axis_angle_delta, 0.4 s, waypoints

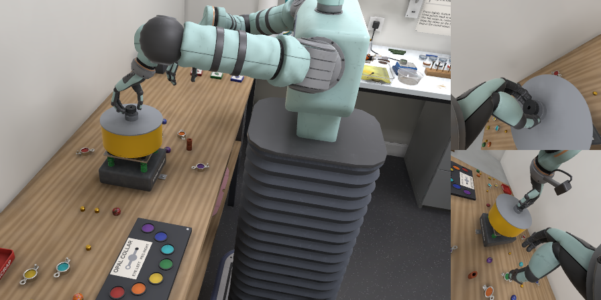R 392 -85 252, 0 0 -100, 83 56 0, 49, tips 13 8 105, 20 70 106, 5 71 105. L 497 94 231, -12 -5 -99, -92 -38 13, 32, tips 13 -17 105, 20 -62 105, 5 -61 105. Base. Camera 99 1081 822, 10 -82 -57, -98 -17 7

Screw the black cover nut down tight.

right position: 0.0 -0.1 0.0; gripper: 5.0; thumb: 0.0 0.0 0.0; index: 0.0 0.0 0.0; middle: 0.0 0.0 0.0
left position: -0.1 0.0 0.1; rotation: 0.01 -0.01 1.00 38.8; gripper: 1.0; thumb: 0.0 -0.4 0.0; index: -0.1 0.4 0.0; middle: 0.0 0.8 0.0
base: 0.0 0.0 0.0
